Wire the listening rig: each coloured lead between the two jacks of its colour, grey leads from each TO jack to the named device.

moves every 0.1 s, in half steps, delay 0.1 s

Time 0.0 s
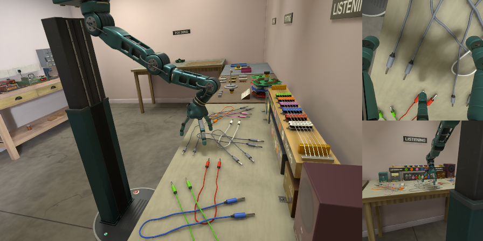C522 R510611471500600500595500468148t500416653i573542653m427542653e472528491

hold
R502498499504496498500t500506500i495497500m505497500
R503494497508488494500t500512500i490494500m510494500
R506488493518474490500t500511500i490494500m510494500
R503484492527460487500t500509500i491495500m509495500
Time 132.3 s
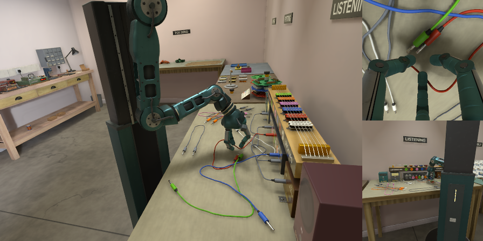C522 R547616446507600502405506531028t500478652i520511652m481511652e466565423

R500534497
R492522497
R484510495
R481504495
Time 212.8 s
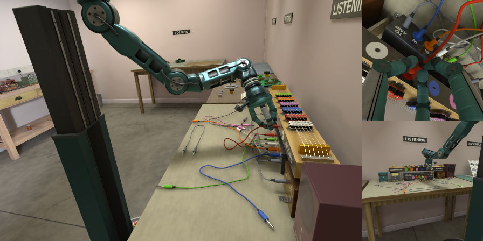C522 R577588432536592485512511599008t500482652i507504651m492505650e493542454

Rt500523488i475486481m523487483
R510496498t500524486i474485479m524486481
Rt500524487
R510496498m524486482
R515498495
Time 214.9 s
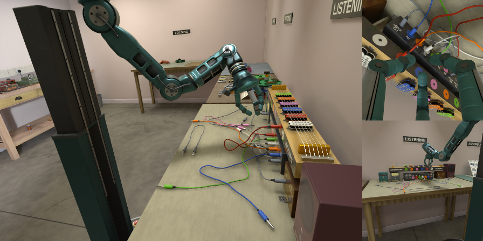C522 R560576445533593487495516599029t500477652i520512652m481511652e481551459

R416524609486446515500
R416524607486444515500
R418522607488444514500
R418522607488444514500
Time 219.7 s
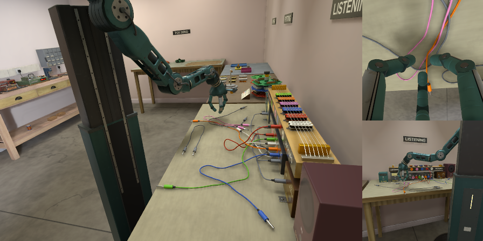C522 R550605526502600507415506448029t500477652i520512652m481511652e486547466

R497498503 B511499452
B509499463
R498500503 B506499475
B504499487
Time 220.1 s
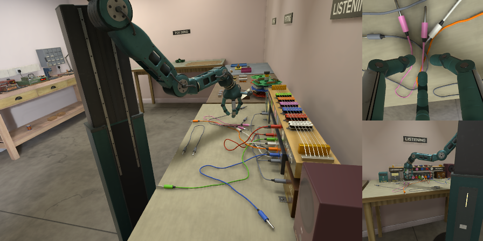C522 R561604509503600507410506458029t500477652i520512652m481511652e491547457

R498500503
hold
hold
hold
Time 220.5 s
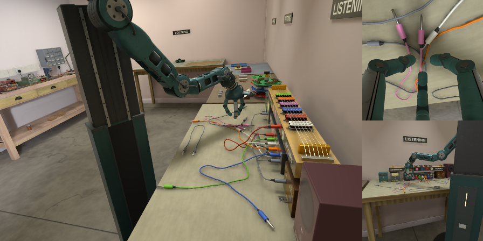C522 R561605509503600507409506458029t500477652i520512652m481511652e492547457

R500500500
hold
hold
R506498480498498499500 B500500500
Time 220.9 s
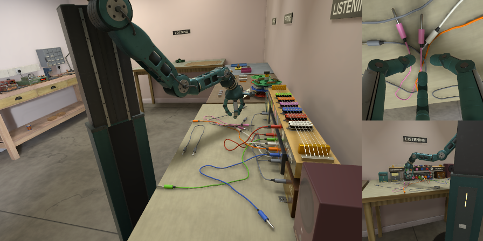C522 R561605509503600507409506458029t500477652i520512652m481511652e492547457

R513502461497496498500
R517520447495496497500
R519540448495498497500
R510566466496498500500
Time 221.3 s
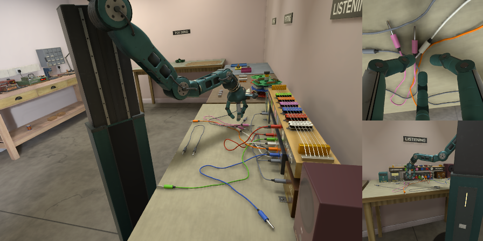C522 R564608500505600504410506456029t500477652i520512652m481511652e491549452

R504582486497496501500
R500572500500496500500
R501546503
R500520500
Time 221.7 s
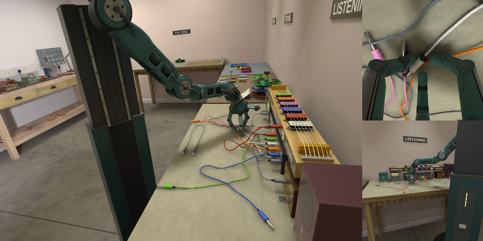C522 R565622498505600503411505454029t500477652i520511652m481511652e494547453

hold
hold
R498506499i500500501
hold
Rt500503500i499499501m502499500
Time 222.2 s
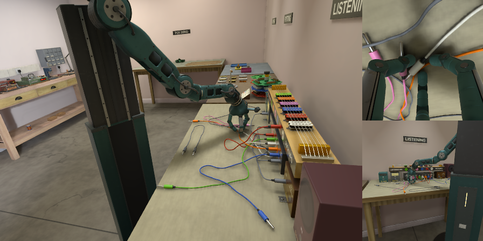C522 R565622498505600503411506454028t500477652i519511652m481511652e494547453

Rt500505500i497498500m504498500
hold
Rt500505500i496498500m504498500
Rt500505500m504498500
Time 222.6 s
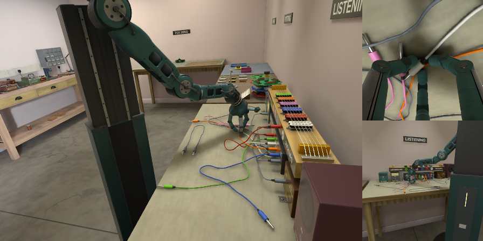C522 R565622498505600503411506454022t500481652i518510652m484509652e494547453

Rt500499500m504498500
Ri501500500m504498500
R499508502t500503499i499499499m501499499
Rt500511496i490494495m509495495
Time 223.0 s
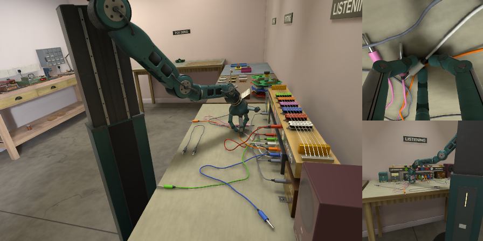C522 R565622498505600503411506454020t500482653i518510652m487508652e494547453

Rt500518492i481489490m517490489
R499506502502500501500t500521489i475486485m523487484
hold
R499506502i479488487
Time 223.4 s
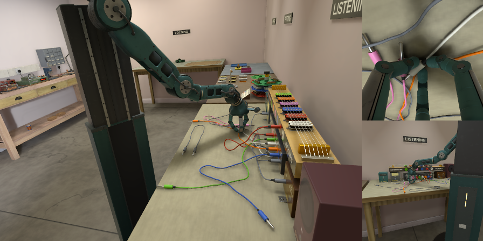C522 R565623498505600504411506454011t500485652i511506649m488507651e494547453

Ri483490489
Ri484491490m521488486
hold
hold
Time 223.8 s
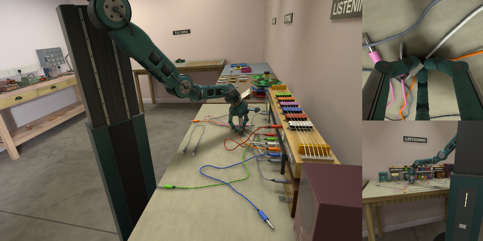C522 R565623498505600504411506454010t500484652i510506648m489506651e494547453

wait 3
R500504500
R498486499
R498462499497502501500
R502428501498504499500
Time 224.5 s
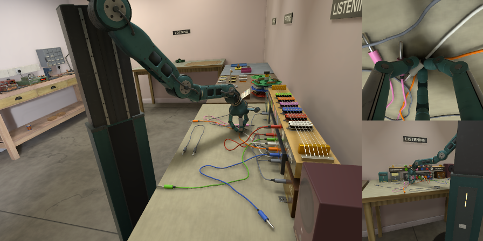C522 R565621498504600503411506454010t500484653i509505649m489506651e493548452

R500408500500506500500
R500406496503510502500
R501426491506516506500
R504480486505524508500
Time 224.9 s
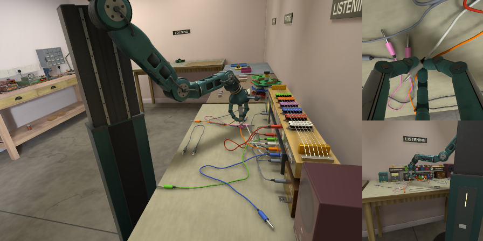C522 R565603498504600504409506459009t500484653i509505649m489506651e492549451

R506534487505528508500
R505560489505524508500
R503552492504516505500
R500530496501508503500
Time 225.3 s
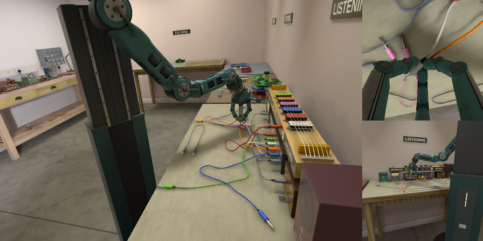C522 R566609495500600507403502476009t500484653i509505649m490506651e493548451

hold
hold
hold
R496482495499502497500
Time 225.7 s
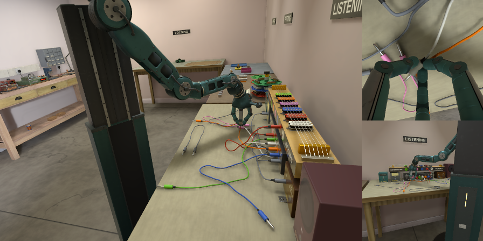C522 R566612495499600507402501478009t500484653i509505649m490506651e494548451

R492462490499504497500
R485444486499508497500
R482440484498508499500
R483454482498508499500
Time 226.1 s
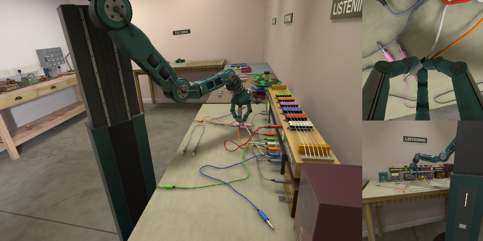C522 R564603493501600507402503482009t500484653i509505649m490506651e490551450

R484480480497508498500
R486520484498508496500
R487554487499508497500
R487570487498508499500
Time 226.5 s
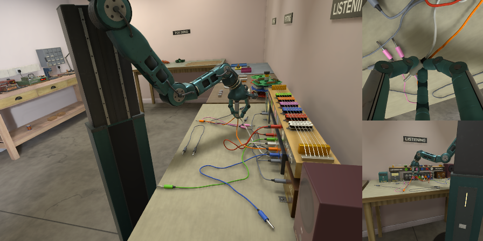C522 R561602489504600506401505487009t500484653i509505649m490506651e486554447

R488572485498506499500
R489566488499506497500
R490560489
R494546494
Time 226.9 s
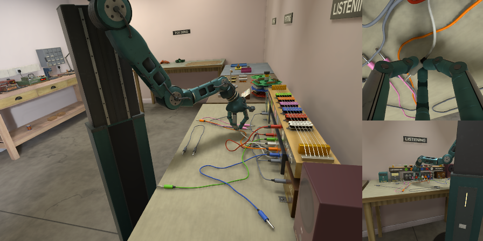C522 R558617487505600505400505492008t500483653i509505648m491505650e483555446

R498532496
R498516499
R500504500
hold
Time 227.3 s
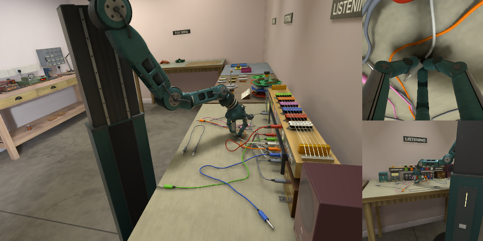C522 R558622486505600505400506492008t500483653i509505648m491505650e483555446

hold
hold
Rt500517492i489493493m515492491
R500498500500502500500t500506498i496498498m505497497
Rt500499500i501500500m499500500
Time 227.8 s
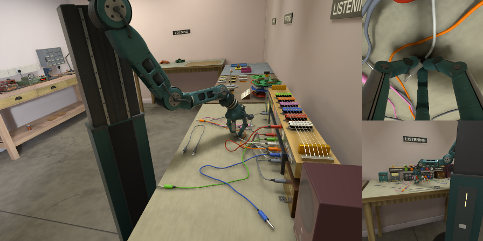C522 R558622486505600505400506492008t500483653i508505649m491505650e483555446

Ri501501500m499501500
Rt500499499i502501500m498501500
Rt500499499i503502500m498501500
Rt500496499i505503501m494503500
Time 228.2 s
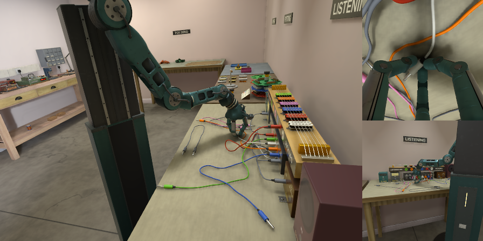C522 R558622486505600505400506493013t500480653i510506649m489506651e483555446

Ri506503502m492504501
Rt500498500i506503503
Ri505503503
Rm498501501
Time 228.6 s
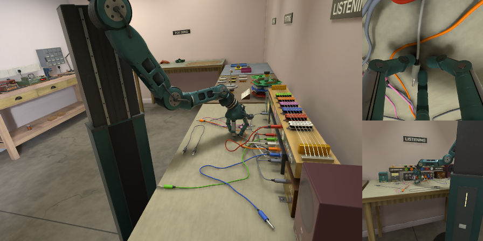C522 R558622486505600505400506493025t500477653i516509651m482510652e483555446

Rt500501500i502501501
R500498500
Ri501501500
hold
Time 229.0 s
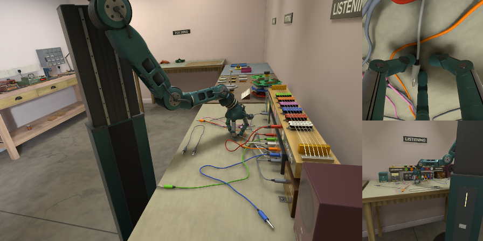C522 R558622486505600505400506493028t500478653i518511652m481511652e483555446

hold
hold
R500500500502514501500
R498500499502530501500
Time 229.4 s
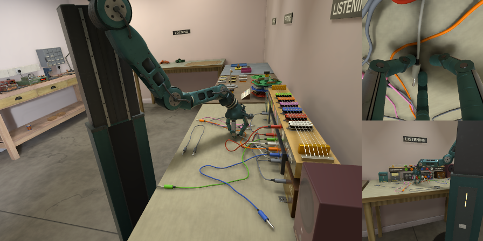C522 R558622486505600505400506493028t500478653i519511652m481511652e483555446

R500500500502544504500
R499500502502554504500
R502500501504566505500
R502500501504576505500
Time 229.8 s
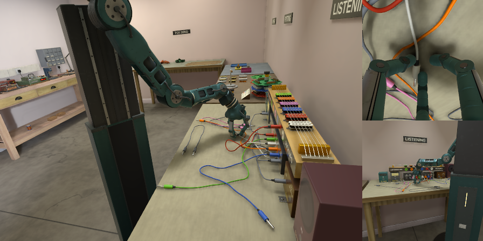C522 R558622486505600505402503521028t500478653i519511652m480511652e485553449

R502500501504580505500
R502500501504582505500
R502500501504582505500
R500498500506580506500
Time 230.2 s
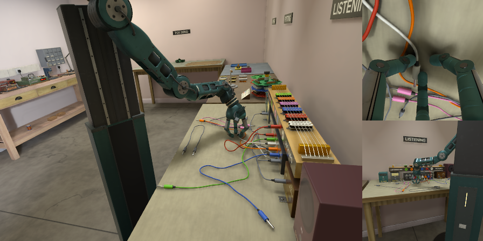C522 R558622487505600506433499575028t500478653i519511652m480511652e495543459

R500498500510580504500
R498498499514580500500t500500499
R498500499518580497500
R498500496520578498500
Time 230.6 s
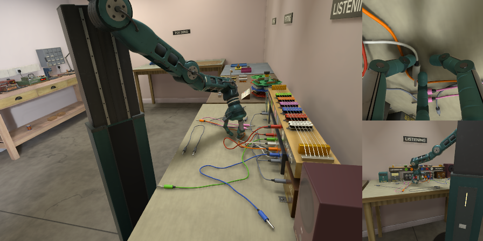C522 R558622487508599511484491598028t500478652i519511652m480511652e503535462

R498498499519578500500m501500500
R498500499519578500500
R498502499519578503500t500499500i499500500m501499500
R498502499518580505500t500503499i495497498m505497498
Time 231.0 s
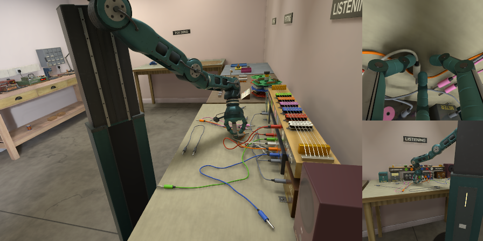C522 R558621487517597517538477590028t500478652i519511652m481511652e505534459

R497502501518580509500t500506498i491495496m509495496
R499502502518580509500t500507498i490494495m511494495
R500502500517578511500t500503499i497498499m505497498
R500500500516578512500t500501500i501501501m501500500
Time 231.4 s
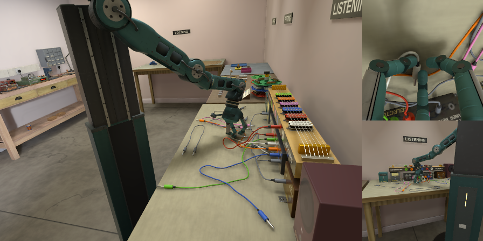C522 R558622487522596518581472552013t500482650i511506648m488507649e507534456

R502500501515578514500t500499501i504502503m498501502
R500500500514578516500
R500500500513578517500
R500502500512578519500
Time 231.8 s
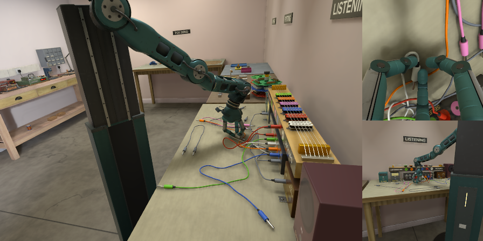C522 R558621487522596515598478498017t500481651i514508651m487507650e509535452

R502504501511578521500m498501501
R502502501509578523500i501501500
R502502501507578523500
R502502501506578525500m498501501
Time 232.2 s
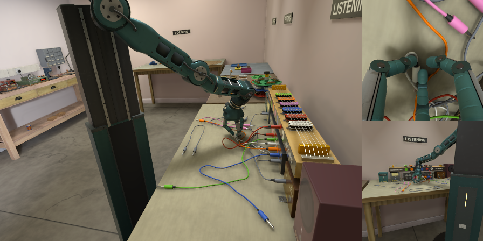C522 R559621487514598511583494445018t500480652i514508651m487508651e510535448

R502502501506578525500t500500501i501501501m498501501
R502502501504576524500
R502502501503578518500m498501501
R502502501501580513500
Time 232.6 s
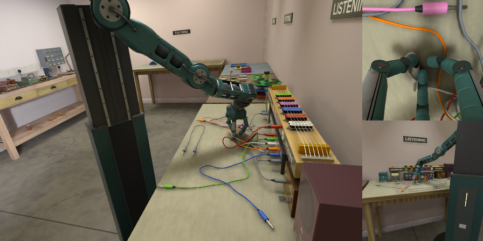C522 R559621487502600509542508410019t500481652i516509652m486508651e507539445

R497502501502580511500
R497500501502580508500
R499500502502580508500
R499500502502580508500
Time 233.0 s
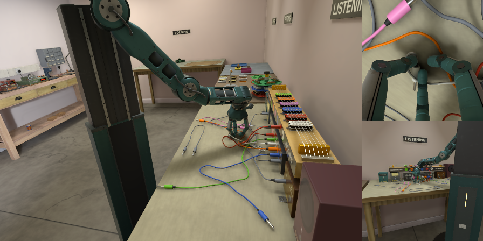C522 R559622487500600510486510402020t500481652i516509652m486508651e495550441

R499500502500578507500
R499500502500574507500
R501500503500568507500
R501502503500560507500
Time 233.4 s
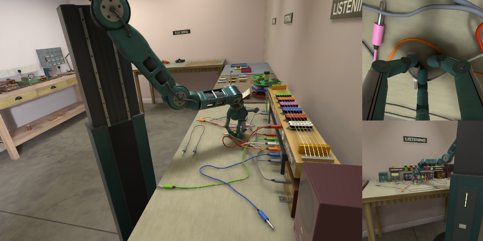C522 R559621488499599511437508423020t500481652i516509652m486508651e488554441

R499504502500546507500
R499506502500530504500
R499506502499516502500
hold
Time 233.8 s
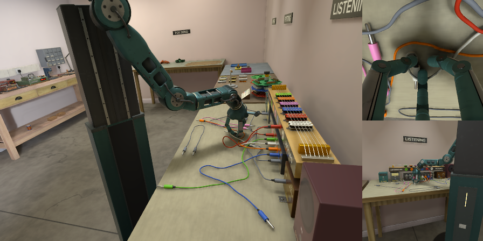C522 R559622488499599511417505444019t500481652i516509652m486508651e487555442

hold
Rm499501501
R498502499
R498492499
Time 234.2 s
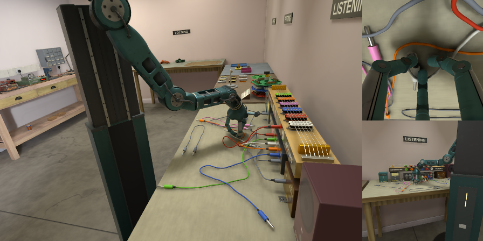C522 R559622488499599511416506446019t500481652i516509652m486508651e486555442

R498480499500498500500
R500468500502498501500
R500460500502496501500t500501499i499500500
R500448500502496501500t500497500i504502501m496503501
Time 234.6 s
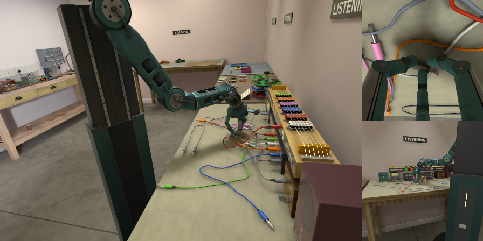C522 R559617488499599512417506445020t500481653i516509652m485509652e486555442

R500438500502496501500
R502430501504496500500i503502500
R503426502506496499500m498501500
R506424502504496498500
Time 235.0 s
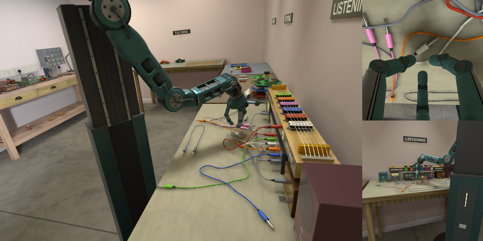C522 R559604488499599514419507442027t500478653i519511653m481511653e486555441

R508434503502496497500
R500482500
R490536496496498502500
R490562496495500504500
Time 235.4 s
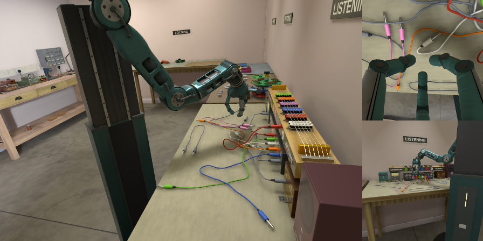C522 R559596488500599515420509441028t500478653i519511652m481511653e487555441

R498554499496502502500
R500532500
R500512500
hold
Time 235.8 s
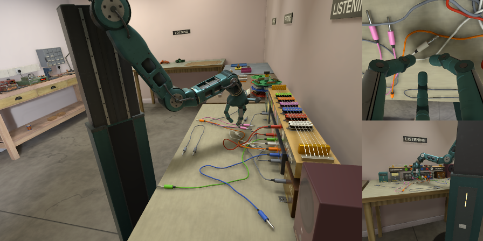C522 R559605488498599513419506441028t500478653i519511652m481511653e486555441

hold
R500478500498496499500
R502456504498488499500
R506436509494472498500
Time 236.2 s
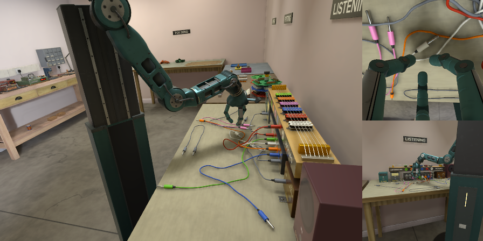C522 R559603488499599512421506440028t500478653i519511652m481511653e487555442

R505440510489454498500
R507488516488438497500
R505542518486428500500
R507538519485424502500
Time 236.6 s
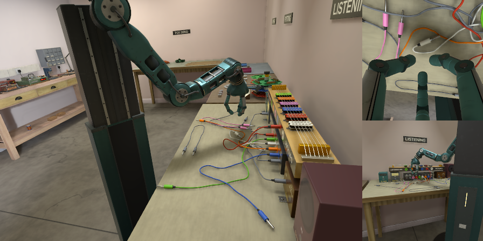C522 R560597490497600504446502416028t500478653i519511652m481511653e494550445

R508508517486426503500
R505532510492448502500
R501582503496474502500
R497604498
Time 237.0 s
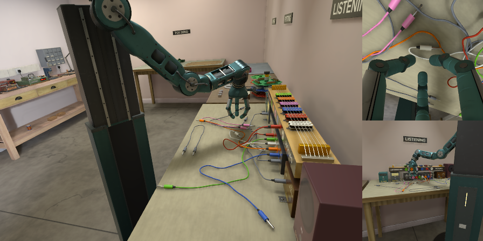C522 R561605493496600494487493401028t500478653i519511652m481511653e502542450

R499590497
R499566497501500498500
R499542497
R499520497
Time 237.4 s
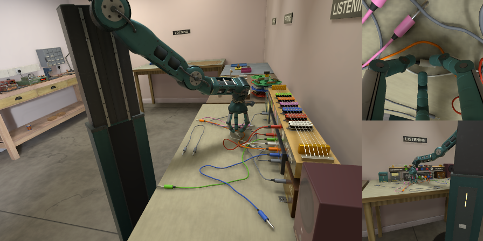C522 R561621493496600494489493401028t500478653i519511652m481511653e506537452

hold
hold
R498502499t500502500i498499500m503498500
R498500499t500504500i496498500m505497500
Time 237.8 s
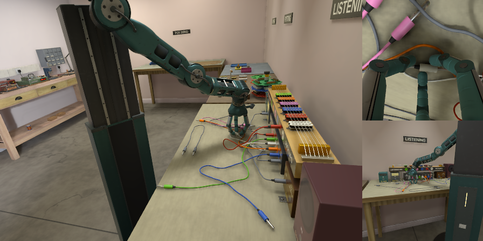C522 R561622493497600494489494401028t500478652i519511652m481511653e507537452

R498502499t500505500
R498504499t500504500i496498500m505497500
Rt500504500i496498500m505497499
R499506497t500504500i496498500m501500499
